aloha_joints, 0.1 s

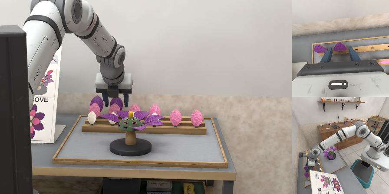R joints 36 48 70 17 26 -25, 720 -446 74, 54 -24 -80, -40 -92 0, 53. Torso joints 411. Camera -757 -1 464, 91 -34 -23, -34 -94 1
[0.630, 0.843, 1.230, 0.293, 0.458, -0.442, 0.48, 0.411]

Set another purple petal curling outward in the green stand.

[0.630, 0.846, 1.230, 0.294, 0.454, -0.444, 0.48, 0.411]
